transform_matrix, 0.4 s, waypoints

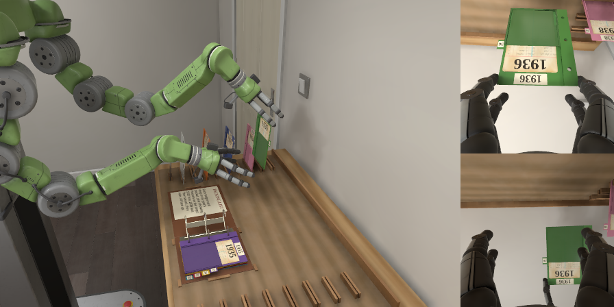R 635 -84 185, 92 4 -39, -5 100 -1, 126, tips 18 -79 144, 18 79 144, -18 79 144, -18 -79 144. L 749 13 328, 67 3 -74, -6 100 -2, 122, tips 18 69 147, 18 -68 146, -18 -59 148, -18 59 148. Base. Camera 427 -989 719, 16 87 -46, 98 -19 -1
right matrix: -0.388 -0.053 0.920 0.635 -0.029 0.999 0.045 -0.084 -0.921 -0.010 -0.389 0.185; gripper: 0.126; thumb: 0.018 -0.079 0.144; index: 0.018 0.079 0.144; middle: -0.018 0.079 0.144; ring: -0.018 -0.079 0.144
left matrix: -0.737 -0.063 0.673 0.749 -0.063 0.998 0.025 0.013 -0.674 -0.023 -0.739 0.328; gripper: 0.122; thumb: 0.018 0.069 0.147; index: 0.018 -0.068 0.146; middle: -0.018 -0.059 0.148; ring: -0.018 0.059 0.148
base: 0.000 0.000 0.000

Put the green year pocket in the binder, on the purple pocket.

right matrix: -0.105 -0.052 0.993 0.642 -0.014 0.999 0.051 -0.027 -0.994 -0.009 -0.105 0.192
left matrix: -0.742 -0.064 0.668 0.709 -0.061 0.998 0.027 0.001 -0.668 -0.021 -0.744 0.347; gripper: 0.107; thumb: 0.018 0.065 0.147; index: 0.018 -0.062 0.148; ring: -0.018 0.060 0.148
